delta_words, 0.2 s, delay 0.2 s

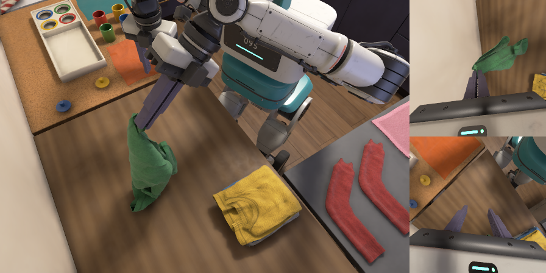R -141 596 588, 0 100 0, 95 0 -30, 62. L -121 439 300, -59 70 -39, 60 71 37, 4. Base. Camera 808, -1 86 52, 100 1 0

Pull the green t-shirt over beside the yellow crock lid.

R right 0 L right 29 up 56 away 11 tipnear 6 ccw 5 tipleft 4 close 3 B500500500
